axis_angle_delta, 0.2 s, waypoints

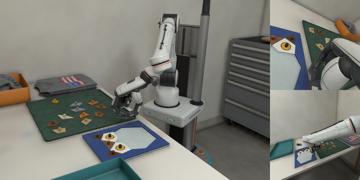R 609 96 51, 3 -5 -100, 54 -84 6, 0, tips 24 51 154, 26 80 157, 9 64 91, -14 59 82, -31 58 74. Base. Camera 1447 773 575, -75 -56 -35, -60 80 1

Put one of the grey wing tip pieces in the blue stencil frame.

position: 1.0 3.3 -1.1; rotation: 0.02 0.03 -1.00 11.7; thumb: 0.0 0.3 -0.1; index: 0.0 -0.2 -0.2; middle: 0.0 0.0 0.0; ring: 0.0 0.0 0.0; little: 0.1 0.0 0.1
base: 0.0 0.0 0.0
